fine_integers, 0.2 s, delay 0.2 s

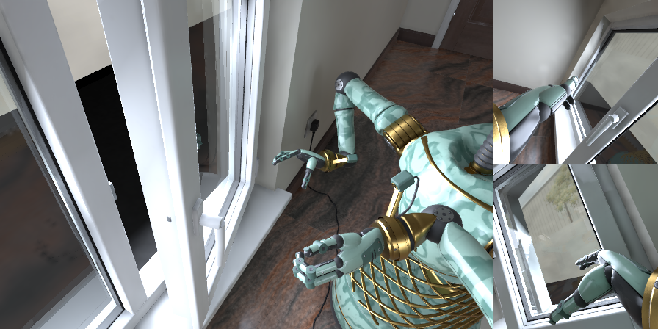R 317 -260 454, 80 57 -19, 60 -70 38, 81, tips 13 -10 103, 18 89 104, 3 90 105. L 453 74 652, 71 -65 -27, -66 -75 7, 0, tips 54 -81 67, 19 -68 88, 4 -71 93. Camera 621 328 1065, -22 -71 -67, -97 25 4
31737,-25968,45409,-20236,-11421,-18978,8060,1259,-1033,10330,1784,8897,10428,338,8962,10529,45299,7355,65217,20629,-7198,15121,0,5374,-8055,6674,1934,-6767,8804,422,-7061,9326

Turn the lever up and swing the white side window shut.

31757,-25960,45390,-20234,-11435,-18985,8060,1258,-1031,10331,1785,8896,10429,337,8960,10529,49511,6219,60811,19055,-7910,15560,0,5376,-8051,6676,1939,-6768,8816,426,-7041,9318
